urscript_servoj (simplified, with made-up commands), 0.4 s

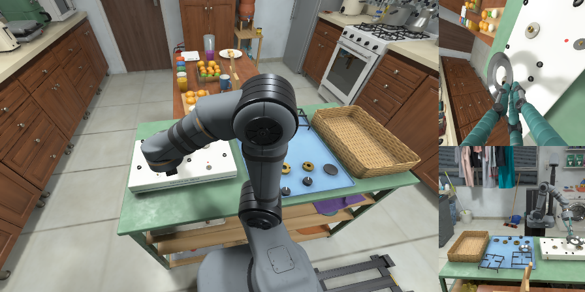R joints -4 -65 1 132 -77 48 -55, 503 264 151, 68 12 -72, -20 -92 -34, 9. Torso joints 653. Base. Head -10 47. Camera 18 155 667, 67 -12 -73, -17 -98 0
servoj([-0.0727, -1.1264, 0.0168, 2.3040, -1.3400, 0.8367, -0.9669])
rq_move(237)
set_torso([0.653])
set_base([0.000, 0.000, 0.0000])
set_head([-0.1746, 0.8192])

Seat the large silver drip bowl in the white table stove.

servoj([-0.0943, -1.1652, 0.1446, 2.3051, -1.5148, 0.7692, -0.7302])
rq_move(255)
